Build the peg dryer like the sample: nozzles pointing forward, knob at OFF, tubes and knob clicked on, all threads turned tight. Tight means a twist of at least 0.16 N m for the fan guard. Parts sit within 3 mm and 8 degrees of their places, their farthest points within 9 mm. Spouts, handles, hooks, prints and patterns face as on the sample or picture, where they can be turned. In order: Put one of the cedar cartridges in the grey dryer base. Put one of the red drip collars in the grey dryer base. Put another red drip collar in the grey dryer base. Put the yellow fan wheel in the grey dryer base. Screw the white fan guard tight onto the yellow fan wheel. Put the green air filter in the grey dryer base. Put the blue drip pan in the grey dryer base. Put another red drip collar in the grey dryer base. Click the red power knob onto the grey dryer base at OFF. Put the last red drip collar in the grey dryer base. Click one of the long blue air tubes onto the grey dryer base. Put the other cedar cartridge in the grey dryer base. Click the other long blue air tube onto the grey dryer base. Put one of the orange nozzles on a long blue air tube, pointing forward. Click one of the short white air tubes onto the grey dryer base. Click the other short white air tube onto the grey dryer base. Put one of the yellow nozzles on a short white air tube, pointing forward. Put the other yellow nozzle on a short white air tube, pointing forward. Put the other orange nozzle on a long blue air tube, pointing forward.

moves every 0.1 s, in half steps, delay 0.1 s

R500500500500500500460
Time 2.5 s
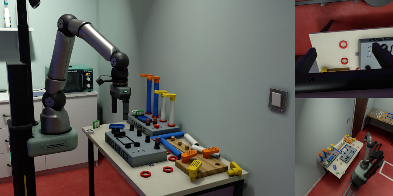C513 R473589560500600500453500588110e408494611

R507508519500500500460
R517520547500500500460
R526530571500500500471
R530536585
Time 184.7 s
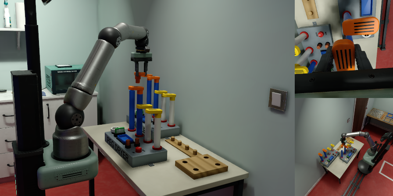C513 R490562672500600500409500459039e458508587

R415530536499536502500
R432536529500540500500
R461524517500564500500
R487508507500592500500
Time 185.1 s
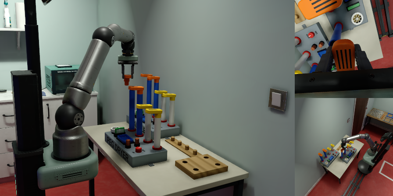C513 R471568680500600500401500486039e451508592

R500500500500606500500
R500500500500608500500
R500500500500606500500
R500500500500600500500
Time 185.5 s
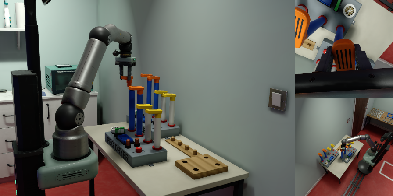C513 R469570681500600500425500566039e446508593

R500498500502562501500
R502498501500522500500
R503500499500504500500
hold
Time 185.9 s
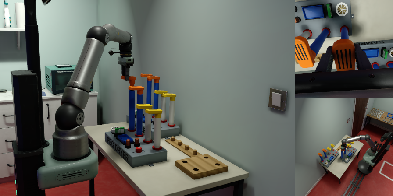C513 R469569681500600500454500589039e445507594

hold
R497514501
R497530501
R497536501
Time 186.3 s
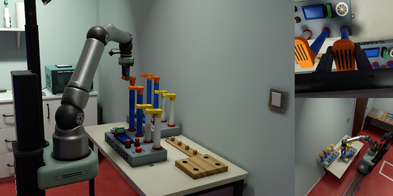C513 R469571681500600500454500589039e445507594

R500534500
R500536500
R500540500
R500530500
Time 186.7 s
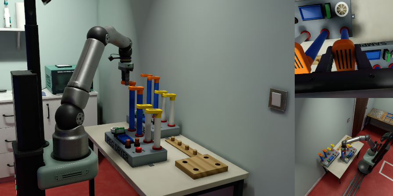C513 R469578681500600501455500589039e445508594

hold
hold
R501504503
R501500503497500501512
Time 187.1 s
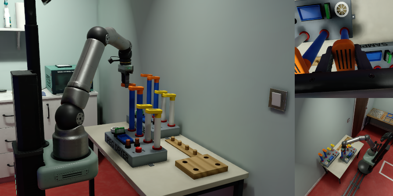C513 R469580681501600501454500589039e445508594

hold
R500500500
hold
R500494500
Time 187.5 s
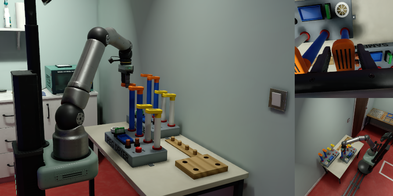C513 R469580681500600500455500589051e445508595

R498468499
R491440495
R466434483
R443444469500500500529
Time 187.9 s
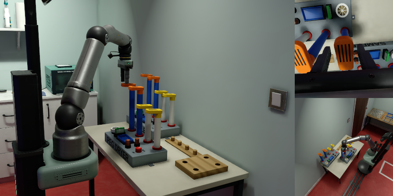C513 R468572680500600500455500589051e445507594

R432454464
R439464466
R464480480
hold
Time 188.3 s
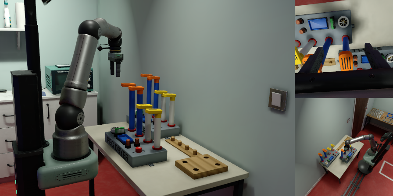C513 R454562673500600500454500589080e438501585

R500502500
hold
hold
hold
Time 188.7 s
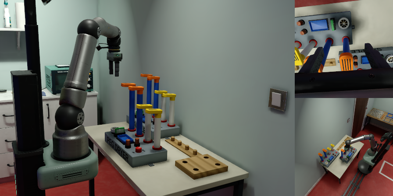C513 R454562673500600500455500589080e437501584

hold
hold
hold
hold
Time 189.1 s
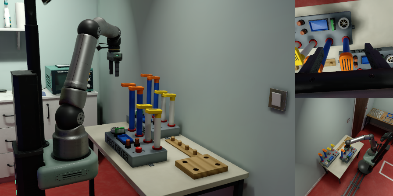C513 R454562673500600500454500589080e437501584

hold
hold
hold
hold
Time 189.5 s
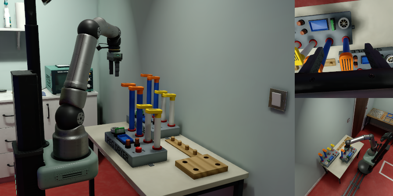C513 R454562673500600500454500589080e437501584

done
